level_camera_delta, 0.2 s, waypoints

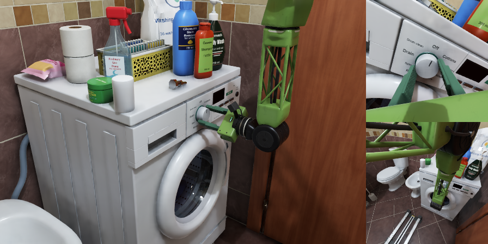R 75 438 1009, -80 0 60, 46 -64 62, 49. Camera 1188, 0 42 91, 100 -1 0

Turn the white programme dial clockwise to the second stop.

R499501499500501500492
